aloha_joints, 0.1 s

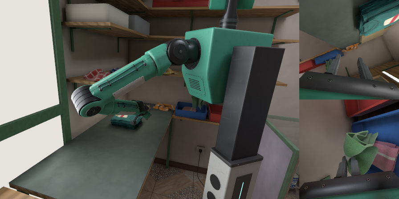R joints 23 27 -26 90 -17 -71 -26, 715 -394 995, 68 -50 -54, -44 31 -84, 10. L joints -8 63 -41 125 -18 -21 28, 439 235 966, 74 -47 -48, 67 55 50, 46. Torso joints 825. Base. Camera -585 594 1387, 90 -34 -28, -34 -94 5
[-0.134, 1.101, -0.713, 2.185, -0.309, -0.374, 0.494, 0.41, 0.408, 0.472, -0.453, 1.567, -0.290, -1.240, -0.456, 0.09, 0.825, 0.000, 0.000, 0.000]

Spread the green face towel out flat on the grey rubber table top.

[-0.135, 1.101, -0.712, 2.184, -0.310, -0.373, 0.494, 0.41, 0.466, 0.463, -0.445, 1.455, -0.226, -1.193, -0.493, 0.07, 0.825, 0.000, 0.000, 0.000]
